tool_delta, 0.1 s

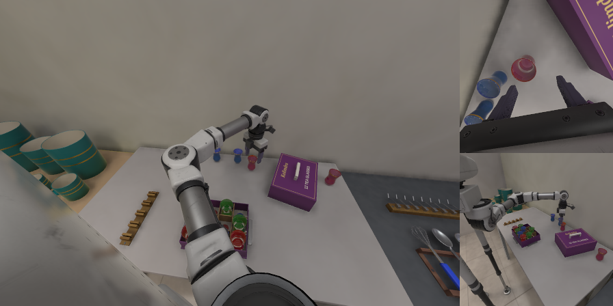R 115 509 564, 0 100 0, 61 0 -79, 73. Base. Camera 630, 0 65 76, 100 0 0

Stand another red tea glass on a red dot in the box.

R517483501500500500500 B500500500
